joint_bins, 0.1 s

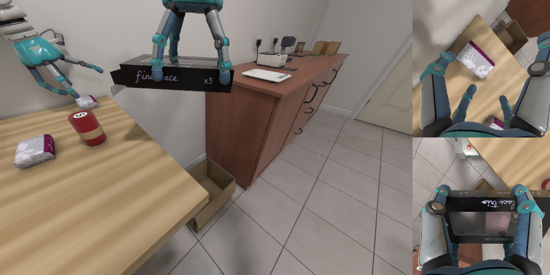R joints 106 22 -87 83 105 -77 35, 437 34 158, 2 3 -100, 72 70 3, 126, tips 0 -72 122, 73 0 122, 0 72 122, -73 0 122. L joints 74 69 -82 72 -78 64 -29, 571 433 72, 18 -12 -98, 70 -68 21, 106, tips 0 98 105, 63 0 123, 0 -21 123, -62 0 123. Torso joints 409. Base. Camera 163 3 213, 78 3 -62, 4 -100 0

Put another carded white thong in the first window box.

128 128 128 128 128 128 128 234 128 128 128 128 128 128 128 128 128 128 128 128 127 127 127 127 125 124 128 215 128 128 128 128 128 128 128 128 128 128 128 128 128 128 128 128
